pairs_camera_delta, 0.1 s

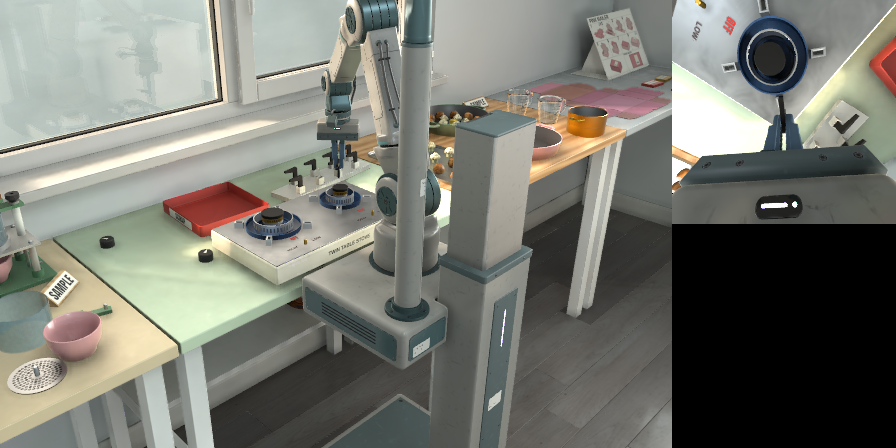R 7 -166 1830, 1 90 43, -99 -3 10, 5. Base. Camera 795, -1 -90 -44

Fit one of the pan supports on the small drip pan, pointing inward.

position x=+5 y=+9 z=-10 rotation rx=-0.1 ry=-2.8 rz=-1.4 grip=-5 | base forward=+0 left=+0 turn_left=+0.0
